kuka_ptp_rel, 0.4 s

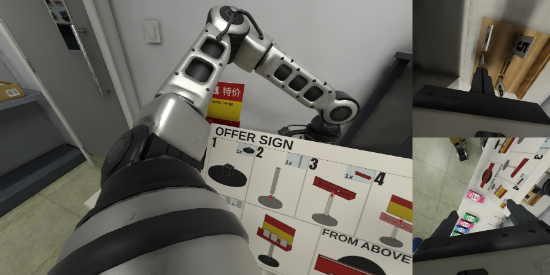R joints 137 6 -106 71 -43 97 -118, 404 10 354, 0 0 -100, 0 100 0, 110. L joints -49 136 35 105 114 -62 0, 437 266 94, 0 0 -100, 66 76 0, 2. Torso joints 344. Base. Head 71 36. Camera 70 83 433, 27 77 -58, 94 -33 0

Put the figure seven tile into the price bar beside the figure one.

R: PTP_REL {A1 -0.02, A2 -0.08, A3 0.00, A4 -0.10, A5 0.00, A6 0.03, A7 -0.02}
L: PTP_REL {A1 12.51, A2 -6.91, A3 -0.34, A4 2.15, A5 2.52, A6 -11.23, A7 -5.48}
L: GRIP(0.0)
